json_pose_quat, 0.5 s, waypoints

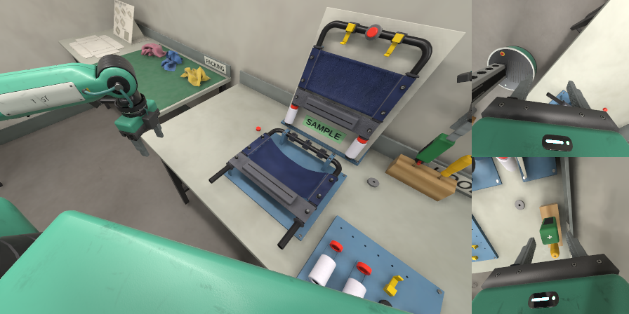R 728 -554 1052, 0 1 -100, 87 -50 -1, 64. L 430 368 1050, 0 0 -100, 100 -1 0, 72. Base. Head 15 51. Camera 129 20 1450, 61 16 -78, 26 -97 0
{"right": {"position": [0.728, -0.554, 1.052], "rotation": [0.005, -0.866, -0.499, -0.002], "gripper": 0.064}, "left": {"position": [0.430, 0.368, 1.050], "rotation": [0.002, -0.710, -0.704, -0.001], "gripper": 0.072}, "base": [0.000, 0.000, 0.000], "head": [0.262, 0.885]}

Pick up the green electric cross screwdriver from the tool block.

{"right": {"position": [0.724, -0.557, 0.962], "rotation": [0.001, -0.864, -0.503, 0.000]}, "left": {"rotation": [0.001, -0.710, -0.704, -0.001]}}
